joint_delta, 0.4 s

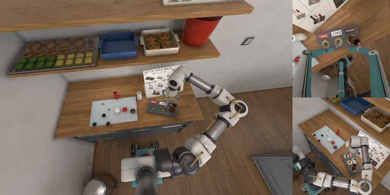R joints 110 58 -93 109 -77 98 20, 443 -224 229, 0 1 -100, -86 -51 0, 58, tips 0 -35 199, 31 18 199, -31 18 200. Torso joints 363. Base. Camera 68 -17 1011, 48 -4 -87, -10 -100 -1

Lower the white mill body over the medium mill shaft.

R455346497485484440632501t500500500i500500500m501499500 B500500500
